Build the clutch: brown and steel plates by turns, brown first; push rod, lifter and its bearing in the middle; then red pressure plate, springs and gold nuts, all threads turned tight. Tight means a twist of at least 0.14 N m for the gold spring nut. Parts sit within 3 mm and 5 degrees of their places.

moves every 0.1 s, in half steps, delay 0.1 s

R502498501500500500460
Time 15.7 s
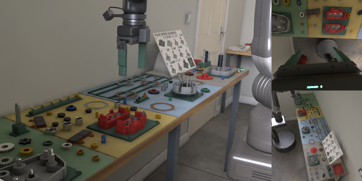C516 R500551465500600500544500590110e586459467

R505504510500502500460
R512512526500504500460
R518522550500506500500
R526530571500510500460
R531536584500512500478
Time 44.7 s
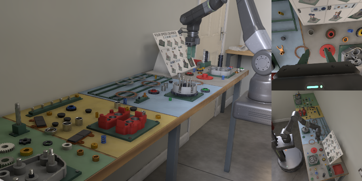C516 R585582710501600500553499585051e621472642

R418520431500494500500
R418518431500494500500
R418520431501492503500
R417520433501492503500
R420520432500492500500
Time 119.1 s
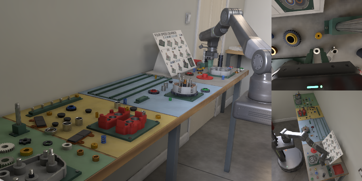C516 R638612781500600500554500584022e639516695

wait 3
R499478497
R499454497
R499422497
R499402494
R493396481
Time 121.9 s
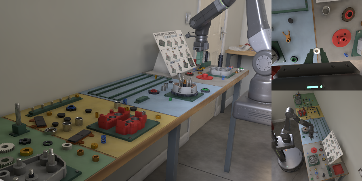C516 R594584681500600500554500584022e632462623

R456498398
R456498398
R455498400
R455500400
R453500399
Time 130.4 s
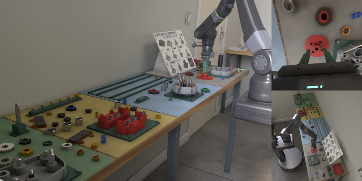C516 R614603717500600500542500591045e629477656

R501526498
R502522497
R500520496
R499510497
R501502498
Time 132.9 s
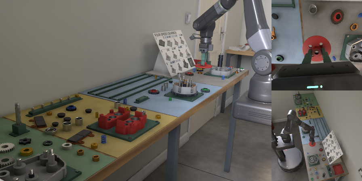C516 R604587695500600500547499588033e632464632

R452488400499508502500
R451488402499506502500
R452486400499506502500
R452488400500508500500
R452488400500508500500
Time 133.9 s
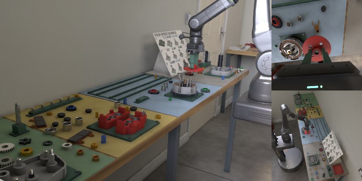C516 R578582641500600500558499581033e635459606

R451502402498508499500
R452504408498506499500
R464504427499504502500
R476502449499504502500
R487498475
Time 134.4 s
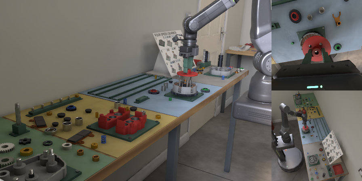C516 R567583617500600500563499578033e630460600

R495498492
hold
hold
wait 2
R502500504
hold
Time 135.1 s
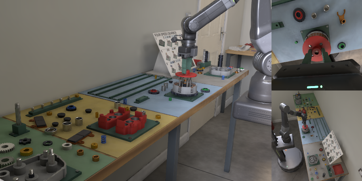C516 R566583615500600500564500577033e630460600

hold
R502498501
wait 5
R500508500
R499518502
R499522502
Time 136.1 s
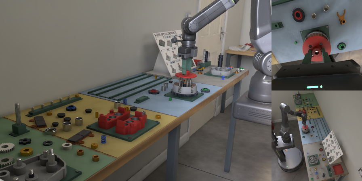C516 R566586616501600500564500577033e628460600

R502522501
R502528501
R502534501
R502534501
R503530499
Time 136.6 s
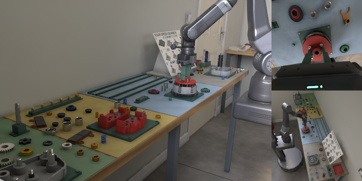C516 R566594616501600500564500577033e621463600

R501516498
R500504500
hold
R502498501
R502500501499500502510
R502500501499500502507
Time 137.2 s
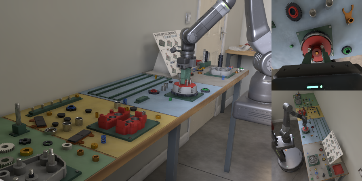C516 R566596616500600499564500577033e619464600

hold
hold
hold
hold
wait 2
R503480499
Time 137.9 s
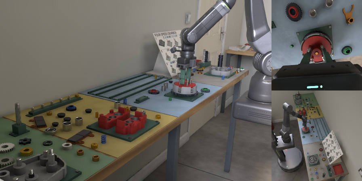C516 R566596616500600499564501577040e619464600

R498458499500498500500
R480446490500488500500
R457446477500478500488
R433468464500466500500
R416494453500456500500
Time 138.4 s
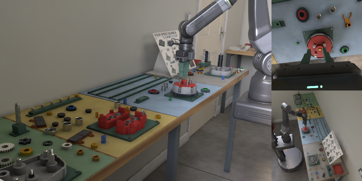C516 R559585612500600499554501584039e622462598

R408506450500452500500
R408506450500450500500
R408506450500450500500
R408506450499452502500
R408506450499452502500
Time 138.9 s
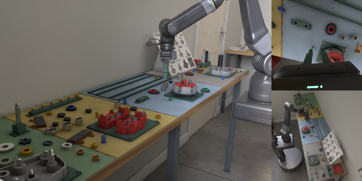C516 R534587598501600500511500599028e604471592

R410504452499452502500
R410504452499452502500
R410504452499452502500
R410506452501452503500
R412512453501454503500
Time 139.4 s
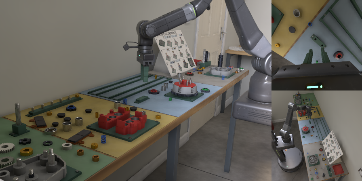C516 R508588584501600500465500594028e587485584

R424534459499460502500
R442554468500468500500
R468556484500482500500
R492544495499494502500
R502522501
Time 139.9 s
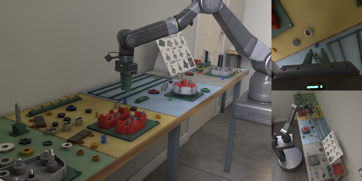C516 R492601576501600500440500580028e575500579

hold
hold
R503498499
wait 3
R504496500
hold
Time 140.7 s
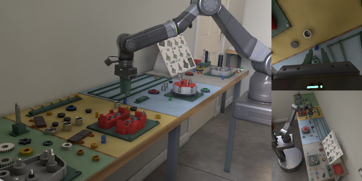C516 R492602576500600500440500580028e574500579

hold
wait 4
R502514501
R502530501
R502536501
R502528501
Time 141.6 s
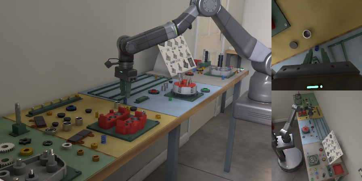C516 R492606576500600500440500580028e573502579

R503516499
hold
R503498499
R502498501500500500472
hold
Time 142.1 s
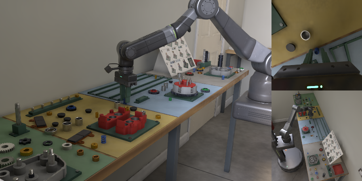C516 R492610576500600500440500580028e572504579

hold
hold
hold
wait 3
R503476499
R504452500
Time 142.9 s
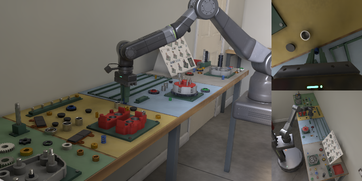C516 R492608576500600500440500580015e572503579

R506422502
R513406506
R543418523500506500500
R574448540500510500500
R592468550500512500500
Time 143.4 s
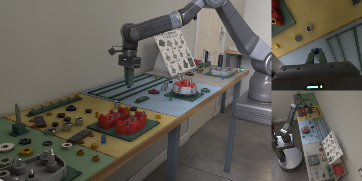C516 R500589580500600500443500582015e584488583

R598478551501514498500
R600482552501514498500
R599484554500514500500
R599484554500514500500
R600484552501514498500
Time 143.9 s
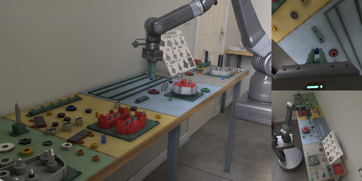C516 R529584596500600500456500590015e603472591

R599486554501514498500
R597490556500514500500
R595496559500514500500
R589500557501514498500
R571502545501512498500
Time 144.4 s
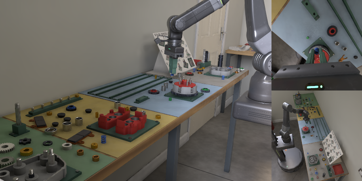C516 R552582610500600500467500594015e621463598

R549502531500508500500
R525502516
hold
hold
hold
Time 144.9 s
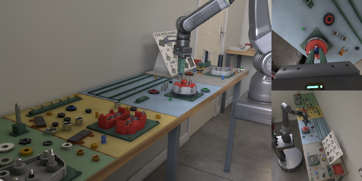C516 R559583615500600500470500595015e625461599

hold
hold
hold
R500500500
hold
hold
R502498501
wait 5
R503508499
R504518498501500498500
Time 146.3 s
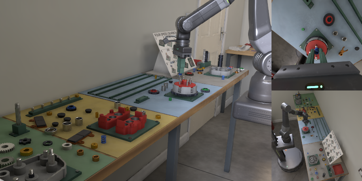C516 R559584615500600500470500595015e624461599

R504520498
R503518499
R502524501
R502530501
R500532500
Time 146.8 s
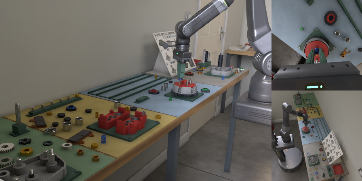C516 R559591614501600500470500595015e619463599

R502528501
R503516499
R503506499
hold
R502498501
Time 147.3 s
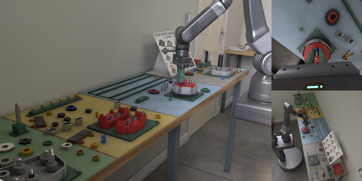C516 R559595614501600500470500595015e616465599

R502498501500500500510
R502498501500500500507
hold
hold
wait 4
R503478499
